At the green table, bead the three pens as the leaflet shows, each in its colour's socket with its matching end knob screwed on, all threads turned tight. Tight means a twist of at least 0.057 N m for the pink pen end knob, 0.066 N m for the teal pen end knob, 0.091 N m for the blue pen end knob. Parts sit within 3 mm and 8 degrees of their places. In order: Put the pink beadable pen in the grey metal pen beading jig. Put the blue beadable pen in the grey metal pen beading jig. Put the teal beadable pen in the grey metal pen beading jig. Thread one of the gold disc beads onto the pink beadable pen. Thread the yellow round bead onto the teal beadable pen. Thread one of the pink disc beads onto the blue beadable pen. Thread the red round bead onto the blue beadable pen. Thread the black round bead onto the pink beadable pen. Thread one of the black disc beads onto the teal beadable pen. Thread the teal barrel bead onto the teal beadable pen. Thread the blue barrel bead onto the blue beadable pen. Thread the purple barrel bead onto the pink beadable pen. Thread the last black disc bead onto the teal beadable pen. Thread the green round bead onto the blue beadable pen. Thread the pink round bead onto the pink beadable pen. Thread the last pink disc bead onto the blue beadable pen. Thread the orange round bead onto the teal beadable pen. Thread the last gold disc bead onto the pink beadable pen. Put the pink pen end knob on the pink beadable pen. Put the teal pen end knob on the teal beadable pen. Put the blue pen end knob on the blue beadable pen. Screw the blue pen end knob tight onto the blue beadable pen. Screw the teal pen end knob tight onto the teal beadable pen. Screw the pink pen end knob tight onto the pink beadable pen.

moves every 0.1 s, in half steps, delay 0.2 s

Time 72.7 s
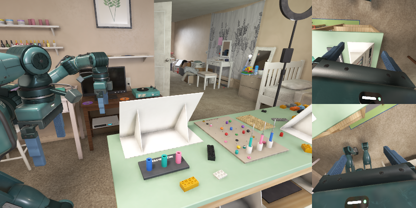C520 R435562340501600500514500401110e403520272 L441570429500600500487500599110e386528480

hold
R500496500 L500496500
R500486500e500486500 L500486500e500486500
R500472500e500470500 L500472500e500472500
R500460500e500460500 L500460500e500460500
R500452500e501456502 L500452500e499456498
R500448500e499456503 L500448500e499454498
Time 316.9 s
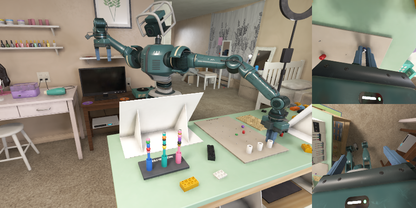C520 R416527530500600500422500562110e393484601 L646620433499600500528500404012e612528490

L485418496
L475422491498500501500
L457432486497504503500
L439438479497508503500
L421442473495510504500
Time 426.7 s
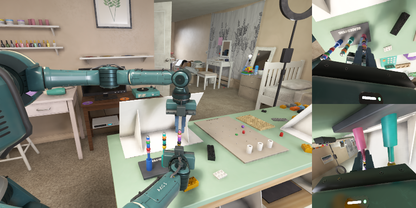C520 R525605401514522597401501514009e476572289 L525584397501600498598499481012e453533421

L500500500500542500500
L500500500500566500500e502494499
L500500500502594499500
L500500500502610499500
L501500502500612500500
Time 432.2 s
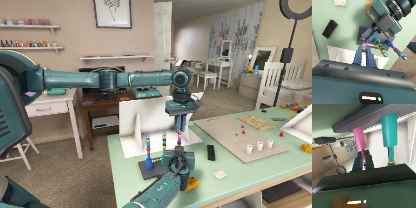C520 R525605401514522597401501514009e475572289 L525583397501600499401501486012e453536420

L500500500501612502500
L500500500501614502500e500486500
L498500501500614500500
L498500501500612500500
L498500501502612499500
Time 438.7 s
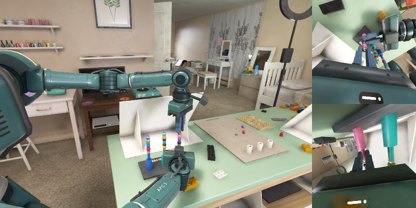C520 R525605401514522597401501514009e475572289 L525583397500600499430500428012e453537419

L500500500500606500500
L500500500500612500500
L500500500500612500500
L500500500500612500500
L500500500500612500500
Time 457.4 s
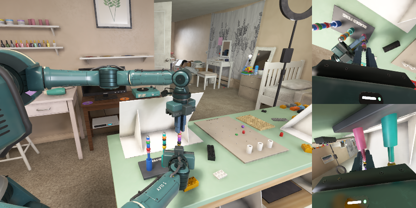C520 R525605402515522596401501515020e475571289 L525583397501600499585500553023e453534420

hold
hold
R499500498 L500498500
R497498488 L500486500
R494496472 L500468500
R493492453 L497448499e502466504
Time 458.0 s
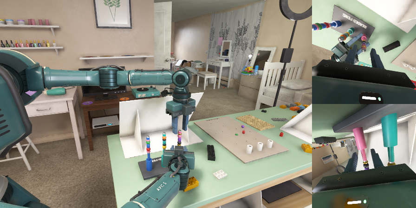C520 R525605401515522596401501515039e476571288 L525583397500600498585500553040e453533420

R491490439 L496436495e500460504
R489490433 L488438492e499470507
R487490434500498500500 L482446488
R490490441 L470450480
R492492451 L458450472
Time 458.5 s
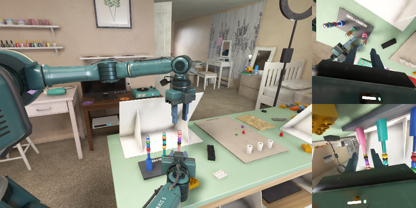C520 R523603387515523596401501515039e477571269 L523569395501600499585500553040e453525422

R495494467 L458454472
R497496482 L464464476
R499498492 L475476482
L484484489e494484507
hold
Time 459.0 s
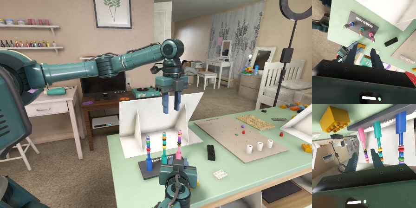C520 R521601377515523596401501515039e477570260 L513557389501600499585500553040e450522426

L497498499
hold
hold
hold
hold
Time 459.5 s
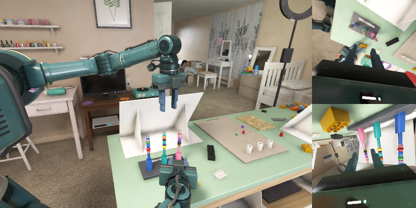C520 R521601377514522596401501514039e477570260 L512556388500600499585500553040e449521427

hold
hold
hold
hold
hold
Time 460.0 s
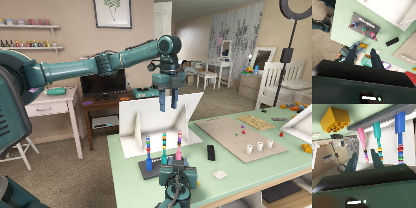C520 R521601377514522596401501515039e477570260 L512556388500600499585500553040e449521427

done
